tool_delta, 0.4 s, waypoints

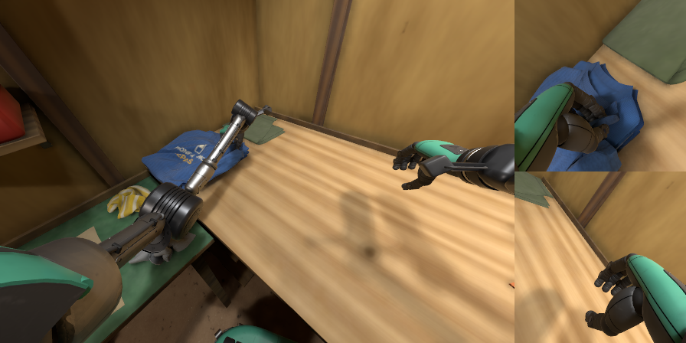R 340 300 299, 4 96 29, 12 -29 95, 38, tips 15 20 124, 21 73 125, 4 73 125, -13 74 122, -28 76 110. L -102 403 599, -4 100 4, 58 6 -81, 0, tips 16 -43 122, 21 -59 125, 4 -58 125, -13 -55 122, -28 -56 110. Base. Head 17 34. Camera 1283, -3 67 74, 100 4 0

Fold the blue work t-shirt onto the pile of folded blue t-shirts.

R500500500t500500500i500500500r500500500l500500500 L505509495t504474486i499519492m500508497r500501500l500501500 B500500500
